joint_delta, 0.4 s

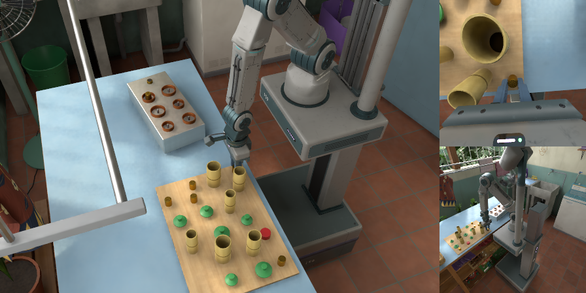R joints -26 36 -2 137 10 8 14, 363 135 838, -1 0 -100, 0 -100 0, 21. Torso joints 568. Base. Camera 712 947 1896, -23 -63 -74, -94 34 0

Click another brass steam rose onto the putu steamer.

R506464491507493528494479 B500500500
